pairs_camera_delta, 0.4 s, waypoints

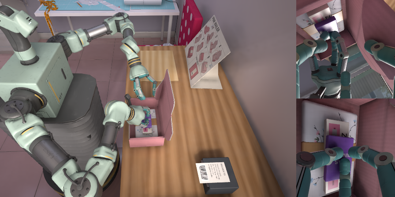R -11 92 900, 45 19 87, 88 5 -47, 10, tips 0 -13 145, 12 7 146, -12 5 145. L -10 -13 887, 32 95 2, 93 -32 19, 64, tips 0 41 147, 34 -20 147, -35 -20 147. Base. Camera 1586, 1 -66 -75

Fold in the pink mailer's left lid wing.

R: position x=-3 y=+9 z=+10 rotation rx=-0.6 ry=-0.9 rz=+0.9 grip=+27 thumb thumb_x=+0 thumb_y=-23 thumb_z=+7 index index_x=+0 index_y=+0 index_z=+0 middle middle_x=-16 middle_y=+6 middle_z=+6 | L: position x=-18 y=-40 z=+36 rotation rx=+8.0 ry=+5.8 rz=+11.3 grip=+1 thumb thumb_x=+0 thumb_y=+1 thumb_z=+0 index index_x=+0 index_y=+0 index_z=+0 middle middle_x=+0 middle_y=+0 middle_z=+0 | base forward=+0 left=+0 turn_left=+0.0
